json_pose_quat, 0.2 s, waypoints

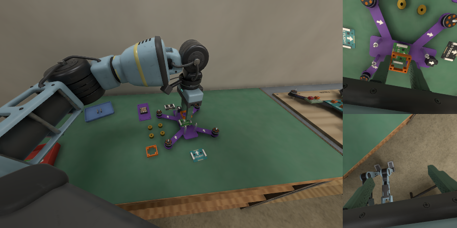R 365 -339 206, 0 0 -100, 0 -100 0, 110. L 548 79 77, -1 0 -100, 82 57 -1, 37. Base. Head 19 44. Camera 217 27 385, 68 24 -69, 33 -95 0
{"right": {"position": [0.365, -0.339, 0.206], "rotation": [0.000, 1.000, 0.000, 0.000], "gripper": 0.110}, "left": {"position": [0.548, 0.079, 0.077], "rotation": [0.002, -0.462, -0.887, 0.003], "gripper": 0.037}, "base": [0.000, 0.000, 0.000], "head": [0.332, 0.761]}

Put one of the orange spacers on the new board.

{"left": {"position": [0.548, 0.079, 0.066], "rotation": [0.003, -0.461, -0.887, 0.005], "gripper": 0.035}}
